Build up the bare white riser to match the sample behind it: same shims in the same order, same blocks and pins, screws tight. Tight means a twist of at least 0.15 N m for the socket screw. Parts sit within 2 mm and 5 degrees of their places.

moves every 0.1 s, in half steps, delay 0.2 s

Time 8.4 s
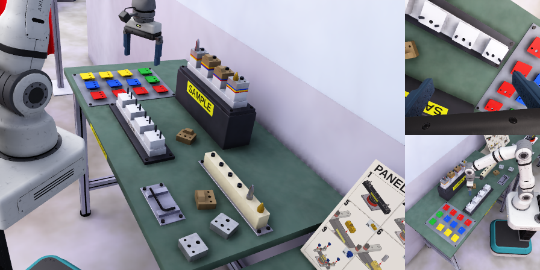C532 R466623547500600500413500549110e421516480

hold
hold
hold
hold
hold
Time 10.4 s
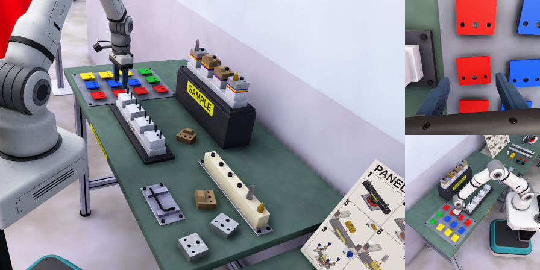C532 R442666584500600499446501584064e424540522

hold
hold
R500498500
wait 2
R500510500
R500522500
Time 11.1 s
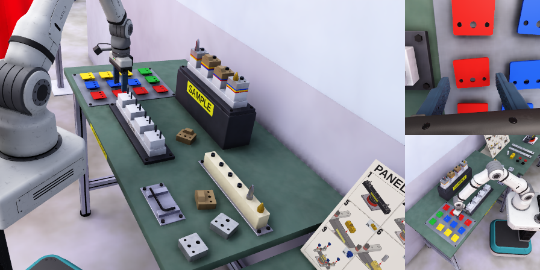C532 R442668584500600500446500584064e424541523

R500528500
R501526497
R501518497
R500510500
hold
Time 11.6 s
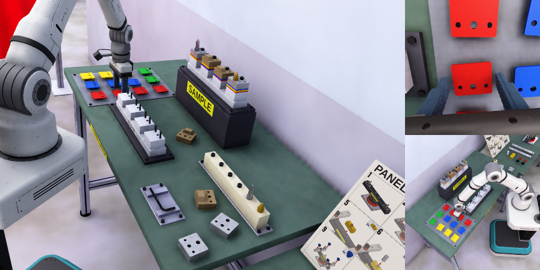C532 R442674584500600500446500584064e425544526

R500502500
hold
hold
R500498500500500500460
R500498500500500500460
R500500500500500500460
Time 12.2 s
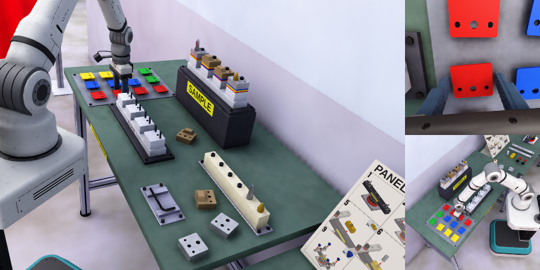C532 R443675584500600500446500584064e425545527

R500500500500500500460
R499498498500500500490
R501482497500500500490
R502462495500500500490
R511436477500502500500
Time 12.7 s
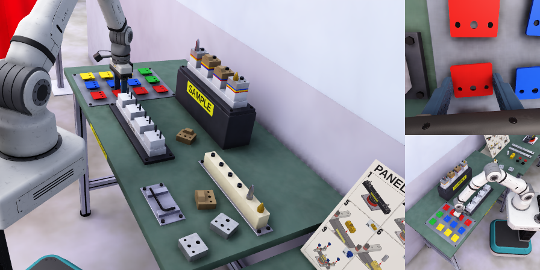C532 R442674584500600500446500584055e425545527

R520418457
R525418446500502500500
R524432444
R522456454
R520476459497502499500
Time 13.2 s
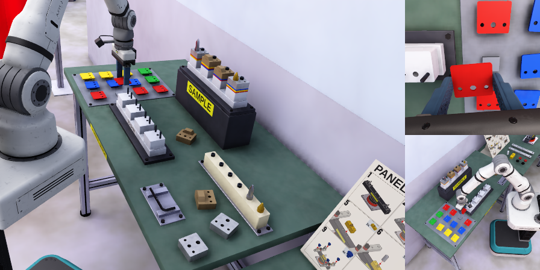C532 R447656574500600501447499585055e424533514

R526488443
R536494418500504500500
R547494400500504500500
R552492391500504500500
R552494386500504500500
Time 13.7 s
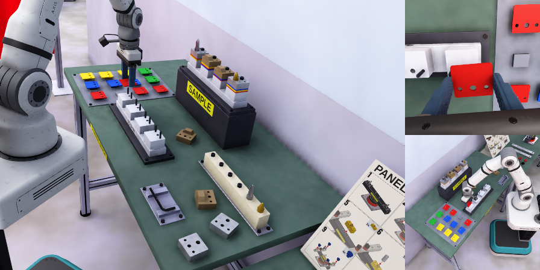C532 R455651557500600501449500586055e426525501

R552494386499506498500
R553494388497504499500
R549498394497504499500
R540506417
R528510442
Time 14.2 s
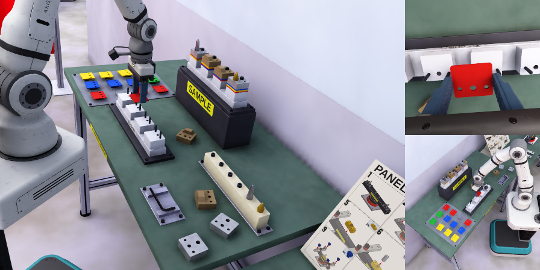C532 R469649526500600501453499588055e429519484

R516512468
R507510488500502500500
R501506497500502500500
hold
R500500500
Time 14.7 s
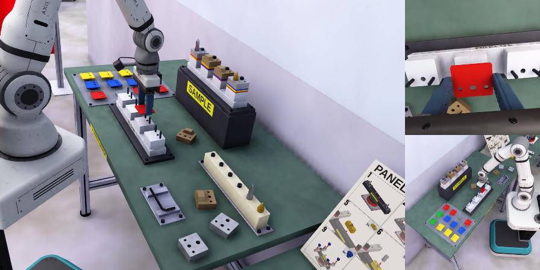C532 R474652515500600500454500589055e432518479

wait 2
R500500500
R500502500
R500508500
R501516497
R502524499
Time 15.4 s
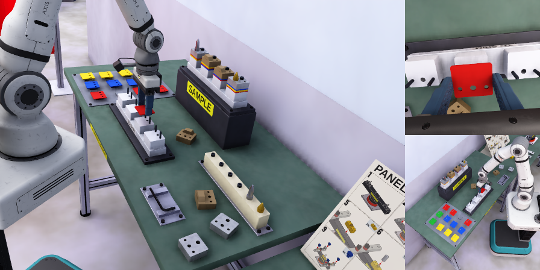C532 R474652515500600500454500589055e432519479

R500528500
R498530501
R500528500
R500522500
R500514500500500500510
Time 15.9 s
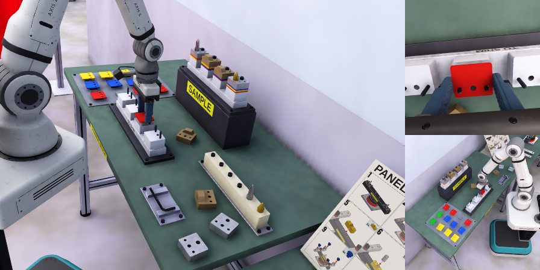C532 R474660515500600500454500589055e436521483

R499506498500500500507
hold
R500500500
hold
hold
hold
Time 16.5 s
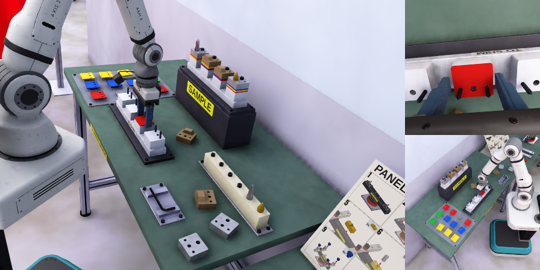C532 R474662514500600500454500589062e439523485

R500482500
R500462500
R496442502
R491432509
R477448526
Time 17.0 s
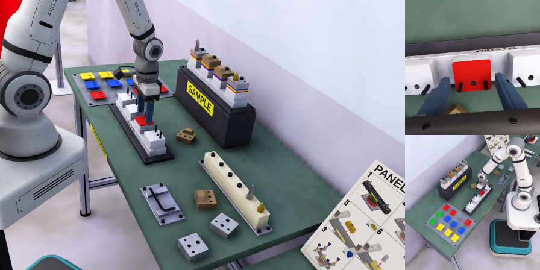C532 R474657515500600500454500589062e436521483

R462472545500498500503
R444492569
R430502585
R420506592
R418508592
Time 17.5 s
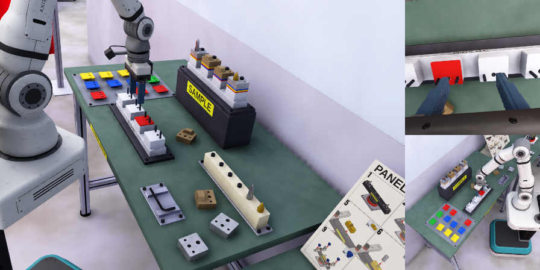C532 R464647527501600500454500589065e426517480

R419508594
R420506593
R426506586
R434508576
R451508555
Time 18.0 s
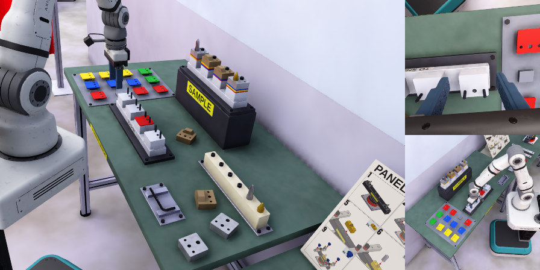C532 R442649552501600500454501589065e420521493

R469510537
R476526529
R474546530
R465568539
R462580545500502500500
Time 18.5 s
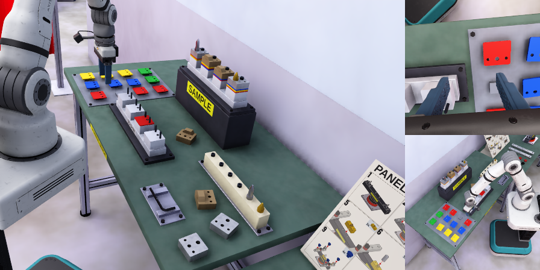C532 R431654565500600500454500589065e416525504

R469572537
R480556523
R491534509
R497516504
R498506501
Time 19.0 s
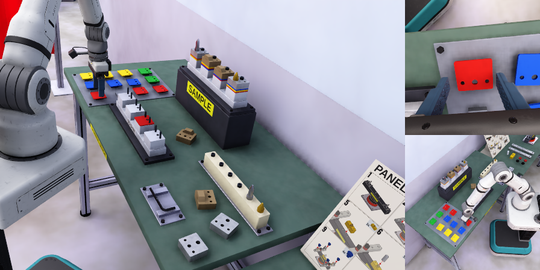C532 R424672574500600499454501589065e414537521

hold
hold
hold
R500506500
R500512500500500500460
R501510502500500500460
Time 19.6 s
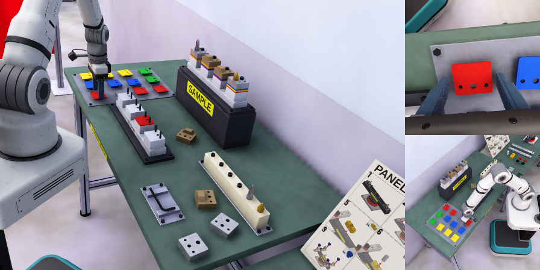C532 R423673574500600500454500589065e414538522

R501502502500500500460
R500498500500500500460
R499500498500500500490
R499500498500500500490
R500496500500500500490
R502482499
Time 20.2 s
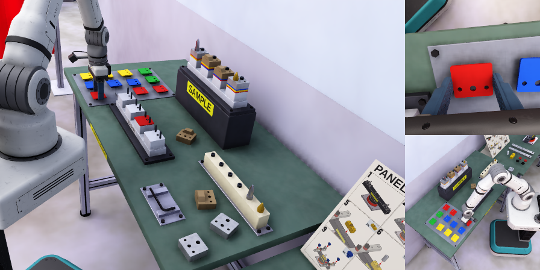C532 R423675574500600500454500589055e415539523

R505464493
R516444477
R530430461
R543428446
R549434439
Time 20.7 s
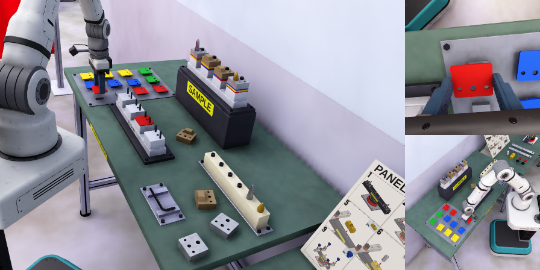C532 R426666571500600500454500589055e415534518

R539450448
R531468459
R533484458
R542494449
R557496429
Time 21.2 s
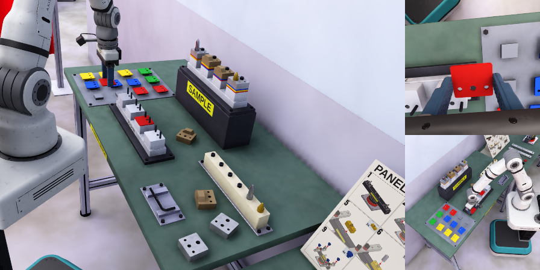C532 R436652557500600500454500589055e418523500

R569498412
R574498405
R576498404
R575498402
R576498404
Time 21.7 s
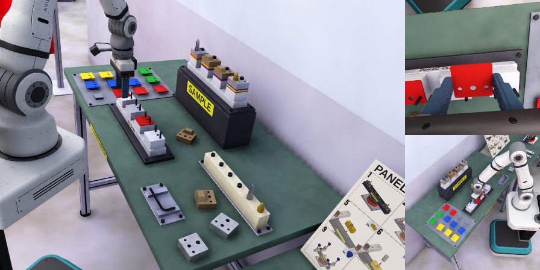C532 R453651535500600501454499589055e423519488

R576498404
R574498405
R572500406
R569504412
R554510432
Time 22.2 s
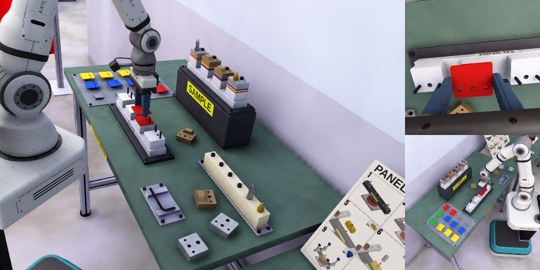C532 R473651509500600501454499589055e429517476

R538512453
R522512476
R511510490500500500500
R503506496
R500502500
